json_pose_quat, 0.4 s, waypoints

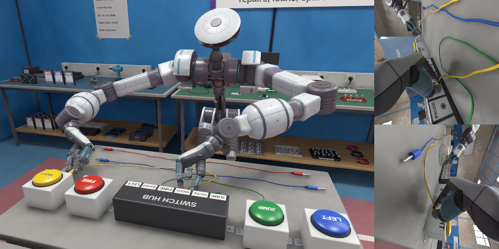R 887 -438 49, 81 3 -59, 2 100 7, 0, tips 21 43 153, 24 72 155, 9 56 78. L 913 22 50, 80 5 -59, -1 100 7, 0, tips 21 -44 153, 24 -72 155, 9 -55 79. Camera 1619 204 567, -90 -23 -36, -25 97 0
{"right": {"position": [0.887, -0.438, 0.049], "rotation": [0.455, 0.025, 0.890, 0.028], "gripper": 0.000, "thumb": [0.021, 0.043, 0.153], "index": [0.024, 0.072, 0.155], "middle": [0.009, 0.056, 0.078]}, "left": {"position": [0.913, 0.022, 0.050], "rotation": [0.449, 0.010, 0.893, 0.033], "gripper": 0.000, "thumb": [0.021, -0.044, 0.153], "index": [0.024, -0.072, 0.155], "middle": [0.009, -0.055, 0.079]}}

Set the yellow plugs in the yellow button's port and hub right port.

{"right": {"position": [0.901, -0.438, 0.050], "rotation": [0.455, 0.026, 0.890, 0.024], "thumb": [0.022, 0.050, 0.151], "index": [0.025, 0.066, 0.154], "middle": [0.009, 0.055, 0.079]}, "left": {"position": [0.914, 0.022, 0.051], "rotation": [0.450, 0.010, 0.892, 0.032], "thumb": [0.021, -0.050, 0.151], "index": [0.025, -0.065, 0.153], "middle": [0.009, -0.055, 0.078]}}
